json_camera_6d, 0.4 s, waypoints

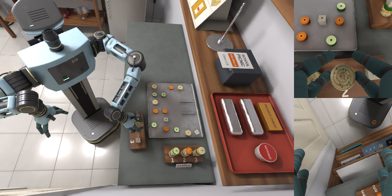R -461 120 755, -9 48 87, 41 -78 47, 112, tips 19 -66 131, 19 66 131, -19 66 131, -19 -66 131. L -46 162 923, 58 38 72, 1 88 -48, 26, tips 19 22 130, 19 -20 130, -19 -26 131, -19 26 131. Base. Camera 1027, 8 -48 -87
{"right": {"position": [-0.461, 0.120, 0.755], "rotation": [-0.908, -0.398, 0.130, 0.410, -0.782, 0.470], "gripper": 0.112, "thumb": [0.019, -0.066, 0.131], "index": [0.019, 0.066, 0.131], "middle": [-0.019, 0.066, 0.131], "ring": [-0.019, -0.066, 0.131]}, "left": {"position": [-0.046, 0.162, 0.923], "rotation": [0.816, -0.288, -0.501, 0.015, 0.877, -0.480], "gripper": 0.026, "thumb": [0.019, 0.022, 0.130], "index": [0.019, -0.020, 0.130], "middle": [-0.019, -0.026, 0.131], "ring": [-0.019, 0.026, 0.131]}, "base": [0.000, 0.000, 0.000]}

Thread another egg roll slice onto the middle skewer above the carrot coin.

{"right": {"position": [-0.461, 0.120, 0.755], "rotation": [-0.908, -0.398, 0.129, 0.410, -0.782, 0.470], "gripper": 0.112, "thumb": [0.019, -0.066, 0.131], "index": [0.019, 0.066, 0.131], "middle": [-0.019, 0.066, 0.131], "ring": [-0.019, -0.066, 0.131]}, "left": {"position": [-0.052, 0.189, 0.971], "rotation": [0.817, -0.287, -0.500, 0.012, 0.876, -0.483], "gripper": 0.026, "thumb": [0.019, 0.022, 0.130], "index": [0.019, -0.021, 0.130], "middle": [-0.019, -0.020, 0.130], "ring": [-0.019, 0.020, 0.130]}, "base": [0.000, 0.000, 0.000]}
